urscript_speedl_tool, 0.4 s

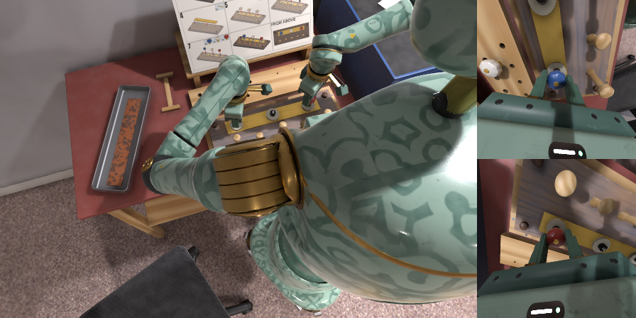R 201 796 536, -1 100 1, -62 1 -78, 33. L -27 796 466, 0 100 1, -12 1 -99, 34. Base. Camera 865, -2 92 38, 100 3 0

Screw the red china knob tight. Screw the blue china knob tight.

speedl(in_tool([0.000, -0.002, 0.003, 0.01, 0.01, 2.06]), a=5) # right
rq_move(255) # right
speedl(in_tool([-0.001, -0.002, 0.000, -0.01, 0.01, 2.06]), a=5) # left
rq_move(254) # left
set_base([0.000, 0.000, 0.000])
